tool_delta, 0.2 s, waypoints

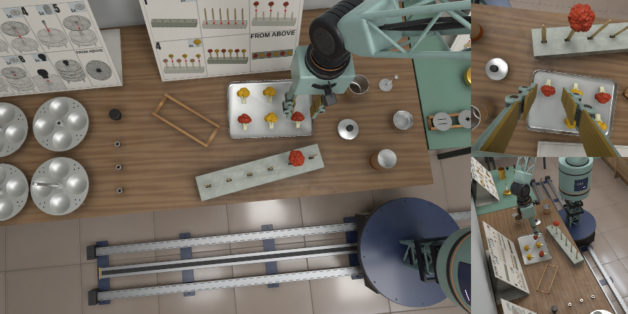R 185 890 251, -2 99 -17, -100 -2 -4, 58. Base. Camera 1807, 0 99 13, 100 0 0

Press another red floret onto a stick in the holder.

R497500512502500500500 B500500500
